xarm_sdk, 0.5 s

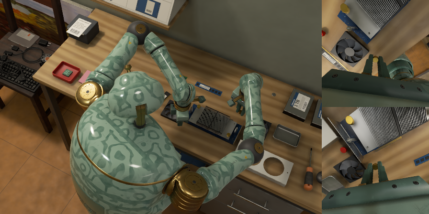R 628 -85 58, 1 0 -100, -4 100 0, 15. L 394 62 58, -1 0 -100, -64 -77 1, 15. Base. Camera -265 -467 1419, 40 39 -83, 73 -69 2
right.set_servo_cartesian([628.4, -84.6, 57.5, 179.8, 0.6, -178.0])
right.set_gripper_position(114)
left.set_servo_cartesian([393.5, 61.9, 58.0, 179.7, 0.7, -39.7])
left.set_gripper_position(114)
base.move(0.0, 0.0, 0.0)

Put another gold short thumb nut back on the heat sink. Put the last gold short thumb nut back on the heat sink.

right.set_servo_cartesian([584.4, -95.8, 55.3, 180.2, 0.3, -121.5])
right.set_gripper_position(73)
left.set_servo_cartesian([452.0, 49.9, 53.0, 180.4, 0.6, 16.3])
left.set_gripper_position(73)
base.move(0.1, 0.0, 0.0)
